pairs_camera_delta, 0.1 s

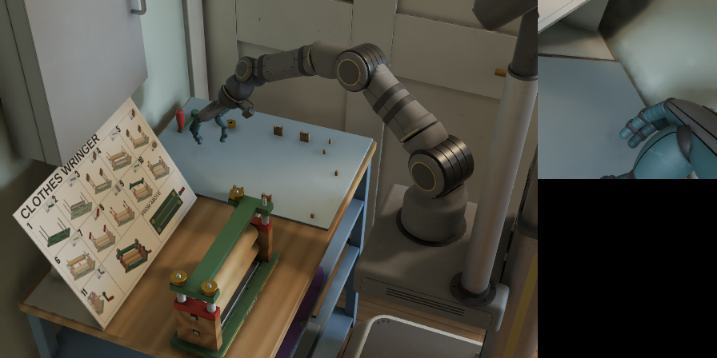R -144 -100 1963, 0 76 65, -100 1 -1, 43, tips 12 11 104, 18 67 105, 3 67 106. Base. Camera 1249, -1 -76 -65

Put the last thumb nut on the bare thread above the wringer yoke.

position x=+1 y=-1 z=+2 rotation rx=-0.1 ry=+0.0 rz=+0.0 grip=-1 thumb thumb_x=+0 thumb_y=+0 thumb_z=+0 index index_x=+0 index_y=+0 index_z=+0 | base forward=-1 left=-37 turn_left=+0.0
